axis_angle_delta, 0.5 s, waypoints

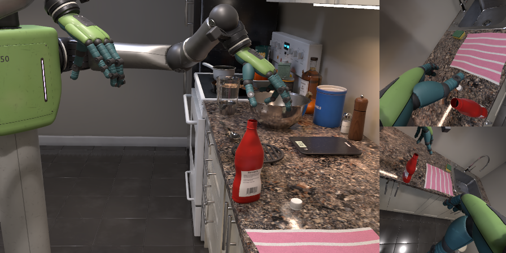R 494 0 341, 0 0 -100, 93 37 0, 96, tips 15 -12 123, 21 106 124, 4 106 125, -13 107 122, -28 104 102. L 706 315 268, 0 0 -100, -96 -28 0, 54, tips 73 -59 105, 26 -129 110, 5 -127 122, -14 -67 116, -23 -48 91. Camera 1197 -466 510, -64 70 -32, 73 68 3

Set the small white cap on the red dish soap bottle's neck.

left position: 0.0 0.0 0.0; gripper: 1.2; thumb: -1.8 -3.6 -2.0; index: 0.2 0.0 0.1; middle: -0.1 2.9 0.0; ring: -0.2 -4.0 0.0; little: -1.6 -6.1 0.4
